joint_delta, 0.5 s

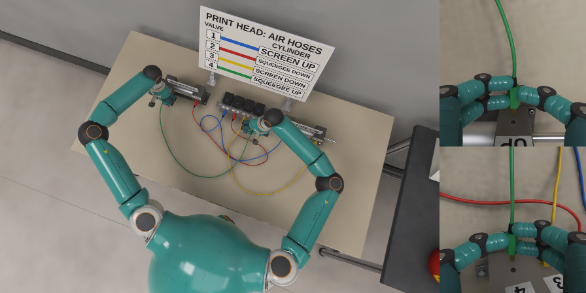R joints 109 43 -65 85 94 -84 -27, 554 1 38, 0 25 -97, -4 97 25, 4, tips 0 -13 130, 12 8 131, -12 10 131. L joints 131 84 -112 83 112 -77 -74, 559 408 39, 0 0 -100, 7 100 0, 4, tips 0 12 130, 12 -8 131, -12 -10 131. Torso joints 378. Base. Camera 162 -3 1238, 23 9 -97, 34 -94 -1

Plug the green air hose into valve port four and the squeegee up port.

R500495499486499500491496t500514491i500489493m500488493 L494493502490502502497496t500482487i500515490m500516491 B500500500
